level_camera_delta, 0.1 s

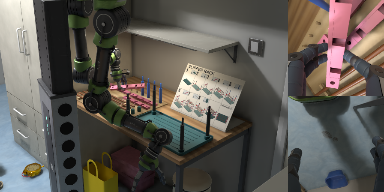R 18 1028 1407, 0 100 0, 89 0 45, 126, tips 0 -75 146, 12 74 147, -12 74 147. L -134 910 2298, 30 85 42, -16 48 -86, 24, tips 0 21 144, 12 -21 147, -12 -21 146. Base. Camera 1007, 0 39 92, 100 0 0

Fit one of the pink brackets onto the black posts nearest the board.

R500500500500500500500i500500500m500500500 L535479438493480495485t500483493i500514495m500514496 B500500500
